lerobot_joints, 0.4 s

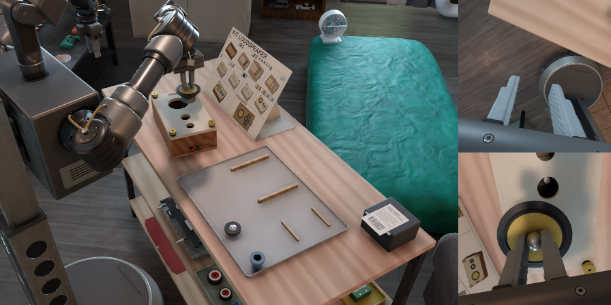R joints 114 -15 -119 61 -69 38 91, 569 53 998, 0 0 -100, -97 24 0, 17. L joints 144 56 -131 126 -80 26 -30, 402 400 1052, 0 0 -100, -3 -100 0, 36. Torso joints 694. Base. Camera -285 -1124 1892, 51 57 -64, 75 -66 1
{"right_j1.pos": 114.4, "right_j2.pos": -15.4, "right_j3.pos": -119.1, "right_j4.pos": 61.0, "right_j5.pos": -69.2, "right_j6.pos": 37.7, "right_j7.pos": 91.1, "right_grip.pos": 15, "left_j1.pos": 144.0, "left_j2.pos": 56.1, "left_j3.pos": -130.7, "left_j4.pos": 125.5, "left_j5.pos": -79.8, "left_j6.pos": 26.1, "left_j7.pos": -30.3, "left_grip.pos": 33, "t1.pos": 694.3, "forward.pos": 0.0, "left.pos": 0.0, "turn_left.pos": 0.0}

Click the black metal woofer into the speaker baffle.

{"right_j1.pos": 114.7, "right_j2.pos": -15.8, "right_j3.pos": -119.0, "right_j4.pos": 60.8, "right_j5.pos": -69.4, "right_j6.pos": 37.8, "right_j7.pos": 91.2, "right_grip.pos": 0, "left_j1.pos": 144.2, "left_j2.pos": 56.7, "left_j3.pos": -130.9, "left_j4.pos": 125.7, "left_j5.pos": -80.1, "left_j6.pos": 26.0, "left_j7.pos": -30.7, "left_grip.pos": 33, "t1.pos": 694.4, "forward.pos": 0.0, "left.pos": 0.0, "turn_left.pos": 2.8}
